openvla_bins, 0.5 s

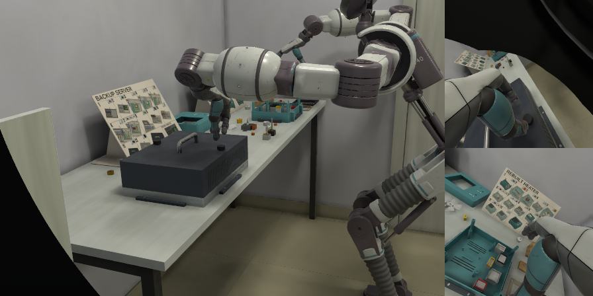R 348 -408 2380, 4 96 29, -92 -8 38, 119, tips 21 -28 143, 30 144 145, 6 145 145. L -6 -52 1441, 6 94 33, -39 33 -86, 20, tips 21 -30 153, 23 -86 155, 8 -54 92. Base. Camera 1325, -4 -96 -29

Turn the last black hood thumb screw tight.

128 128 128 128 128 128 255 128 128 128 128 128 128 128 128 128 127 103 121 128 129 129 40 128 128 128 128 128 128 128 127 129 128 128 128
